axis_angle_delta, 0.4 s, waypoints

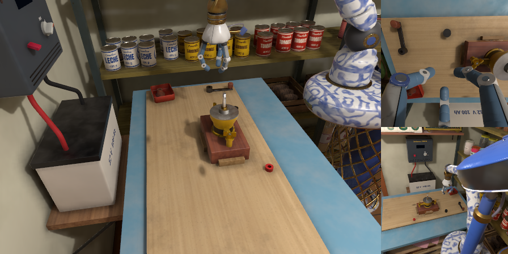R 580 -16 210, 1 -1 -100, 52 86 0, 39, tips 0 -28 147, 24 14 147, -24 14 147. Base. Camera 771 828 593, -9 -80 -60, -99 14 -5

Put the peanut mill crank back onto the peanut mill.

position: -0.9 -14.5 -8.1; rotation: 0.50 0.35 -0.79 1.2; gripper: 4.0; index: 0.0 0.0 0.0; middle: 0.0 0.0 0.0
